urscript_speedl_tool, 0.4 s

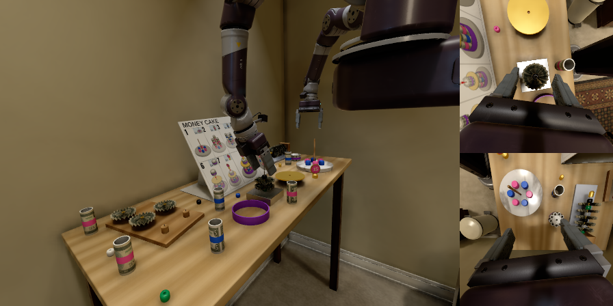R 386 111 1028, -13 97 -20, -85 0 52, 94. L 94 192 631, 37 90 22, 52 -1 -85, 68. Base. Camera 1097, -1 21 98, 100 7 0

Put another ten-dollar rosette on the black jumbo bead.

speedl(in_tool([0.000, 0.000, 0.000, 0.00, 0.00, 0.00]), a=5) # right
rq_move(0) # right
speedl(in_tool([-0.135, -0.037, -0.140, 0.23, 0.00, -0.45]), a=5) # left
rq_move(48) # left
set_base([0.000, 0.000, 0.000])
